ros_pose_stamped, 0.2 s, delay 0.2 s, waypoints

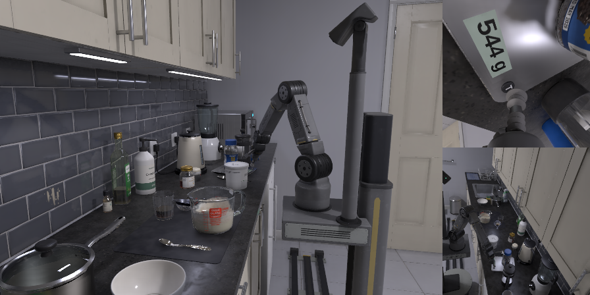R 359 -389 37, 30 -39 -87, 91 -17 39, 40. Base. Camera 172 1309 442, 21 -96 -17, -98 -21 -1
pose: {position: {x: 0.3586, y: -0.3889, z: 0.0374}, orientation: {x: 0.766, y: 0.591, z: 0.001, w: 0.252}}
gripper: {position: 0.0400}
base: {forward: 0.0000, left: 0.0000, turn_left: 0.000}

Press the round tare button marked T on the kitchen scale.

pose: {position: {x: 0.3522, y: -0.3754, z: 0.0617}, orientation: {x: 0.770, y: 0.587, z: 0.000, w: 0.251}}
base: {forward: 0.0001, left: 0.0003, turn_left: 0.000}
